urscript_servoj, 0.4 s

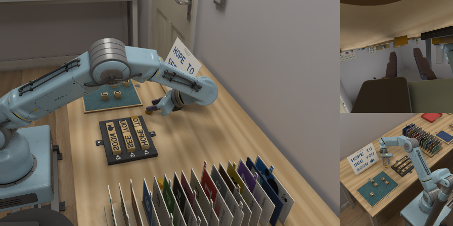R joints 19 53 25 74 -26 127 -5, 556 44 30, -66 56 -50, -64 -77 -2, 34. Torso joints 373. Camera 302 -829 632, 27 77 -58, 95 -30 5
servoj([0.3305, 0.9310, 0.4316, 1.2912, -0.4590, 2.2213, -0.0896])
rq_move(135)
set_torso([0.373])

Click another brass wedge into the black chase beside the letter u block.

servoj([0.3204, 0.9576, 0.4144, 1.3013, -0.4378, 2.1749, -0.0781])
